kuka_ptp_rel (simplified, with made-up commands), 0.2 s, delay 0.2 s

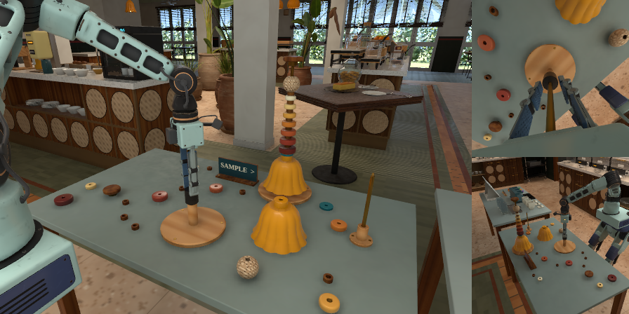R joints -45 53 -66 112 58 58 -15, 481 -30 145, 0 -1 -100, -57 -82 1, 42. Torso joints 331. Base. Camera -106 -493 524, 81 44 -38, 48 -88 0

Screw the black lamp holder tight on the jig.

GRIP(26.6)
